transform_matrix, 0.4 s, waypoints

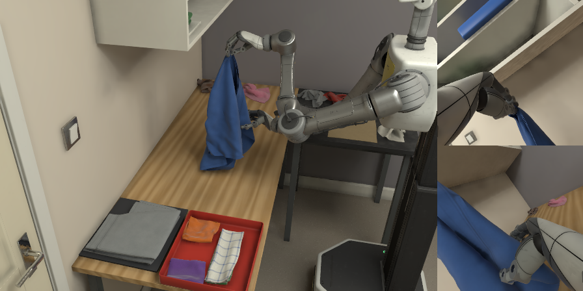R 686 -55 242, 94 22 -26, 25 -97 7, 62, tips 12 12 134, 25 90 135, 6 90 135, -12 91 132. L 736 -17 572, 71 -1 -71, -71 1 -71, 0, tips 18 -46 135, 27 -56 136, 8 -54 135, -11 -51 132. Base. Camera 378 1663 1195, 20 -83 -53, -97 -24 0
right matrix: 0.234 0.249 0.940 0.686 0.133 -0.966 0.223 -0.055 0.963 0.073 -0.259 0.242; gripper: 0.062; thumb: 0.012 0.012 0.134; index: 0.025 0.090 0.135; middle: 0.006 0.090 0.135; ring: -0.012 0.091 0.132
left matrix: -0.012 -0.706 0.708 0.736 -1.000 0.011 -0.007 -0.017 -0.003 -0.708 -0.706 0.572; gripper: 0.000; thumb: 0.018 -0.046 0.135; index: 0.027 -0.056 0.136; middle: 0.008 -0.054 0.135; ring: -0.011 -0.051 0.132
base: 0.000 0.000 0.000

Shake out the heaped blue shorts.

right matrix: 0.234 0.250 0.940 0.691 0.134 -0.966 0.223 -0.054 0.963 0.073 -0.259 0.242; gripper: 0.051; thumb: 0.013 0.017 0.134; index: 0.025 0.084 0.135; middle: 0.006 0.084 0.135; ring: -0.012 0.085 0.132
left matrix: -0.013 -0.705 0.709 0.736 -1.000 0.012 -0.007 -0.017 -0.003 -0.709 -0.705 0.572; thumb: 0.024 -0.092 0.108; index: 0.018 -0.029 0.122; middle: 0.006 -0.041 0.128; ring: -0.011 -0.051 0.131
